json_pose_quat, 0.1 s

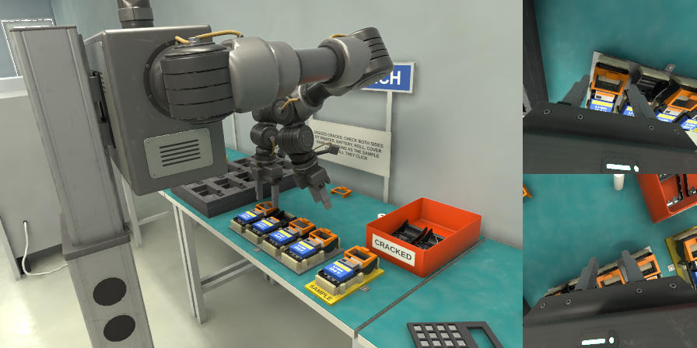R 466 -28 113, 36 -4 -93, -10 -99 0, 43. L 393 163 73, -5 -1 -100, 14 -99 0, 69. Base. Camera -121 -793 553, 44 83 -34, 87 -49 -8
{"right": {"position": [0.466, -0.028, 0.113], "rotation": [0.009, 0.982, -0.052, 0.183], "gripper": 0.043}, "left": {"position": [0.393, 0.163, 0.073], "rotation": [0.002, 0.997, 0.073, -0.025], "gripper": 0.069}, "base": [0.000, 0.000, 0.000]}

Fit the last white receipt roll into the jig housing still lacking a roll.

{"right": {"position": [0.521, -0.050, 0.098], "rotation": [0.029, 0.953, -0.105, 0.282], "gripper": 0.042}, "left": {"position": [0.418, 0.164, 0.085], "rotation": [0.003, 0.978, 0.204, -0.031], "gripper": 0.078}}
